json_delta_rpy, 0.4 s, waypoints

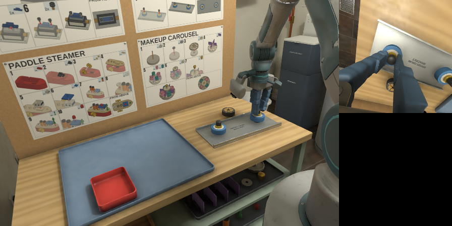R 493 -379 57, 1 0 -100, 13 99 0, 20. Camera -20 405 528, 73 -51 -46, -60 -80 -8

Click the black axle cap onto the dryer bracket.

{"arm": {"position": {"x": -0.4, "y": 0.1, "z": 2.3}, "rotation": {"roll": -0.3, "pitch": 0.0, "yaw": 0.0}, "grip": 0.39}}
